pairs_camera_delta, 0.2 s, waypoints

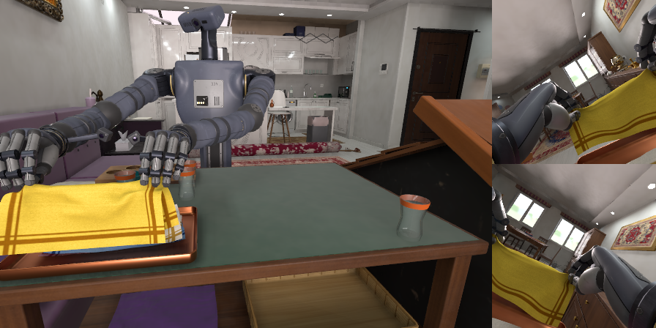R -339 29 426, 30 78 -55, 11 -60 -79, 0, tips 16 46 121, 21 58 125, 4 53 123, -12 52 122, -28 55 109. L -161 30 458, -1 80 -60, -11 60 79, 0, tips 16 -44 122, 21 -57 126, 4 -54 124, -12 -50 121, -27 -53 109. Base. Camera 286, 0 -97 -26

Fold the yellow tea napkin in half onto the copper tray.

R: position x=+0 y=+2 z=-1 thumb thumb_x=+2 thumb_y=+9 thumb_z=-4 index index_x=-1 index_y=-11 index_z=-4 middle middle_x=+0 middle_y=+0 middle_z=-1 ring ring_x=+0 ring_y=+1 ring_z=+0 little little_x=+0 little_y=+0 little_z=+0 | L: position x=+0 y=+2 z=+1 rotation rx=+0.1 ry=+0.0 rz=-0.1 thumb thumb_x=+1 thumb_y=-13 thumb_z=-5 index index_x=-1 index_y=+12 index_z=-5 middle middle_x=+0 middle_y=+2 middle_z=-1 ring ring_x=+0 ring_y=-1 ring_z=+0 little little_x=+0 little_y=+0 little_z=+0
